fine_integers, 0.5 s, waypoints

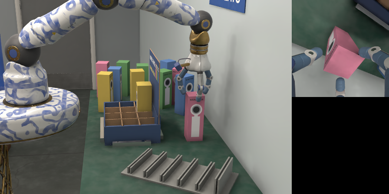R 636 -41 178, 1 10 -99, 8 99 10, 71, tips 0 -43 147, 38 22 147, -38 22 147. Base. Camera 244 -1251 569, 17 94 -31, 98 -17 0
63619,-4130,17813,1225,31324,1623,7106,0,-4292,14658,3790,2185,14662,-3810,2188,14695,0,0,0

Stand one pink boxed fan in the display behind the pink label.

63607,-4168,16991,1224,31317,1609,5133,0,-3149,14563,2831,1633,14490,-2798,1627,14533,-7,-1,1
